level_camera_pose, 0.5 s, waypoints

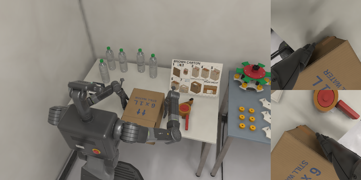R 71 1343 1071, -84 47 26, 46 88 -10, 29, tips 56 104 74, 27 143 98, 5 153 102, -18 145 97, -40 123 85. L -110 1343 1125, 85 48 -23, 45 -88 -17, 30, tips 57 -104 74, 26 -143 97, 5 -154 102, -18 -145 97, -40 -123 85. Base. Camera 2228, -5 73 68, 100 7 0
R518836518416547526546588490029t500500500i500500500m500500500r500500500l500500500 L472836531585548477545412483030t500500500i500500500m500500500r500500500l500500500 B500500500

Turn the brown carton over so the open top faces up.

R517835512421543543555581520029i500501499 L470835526590544493536419454029t498499500l501500500
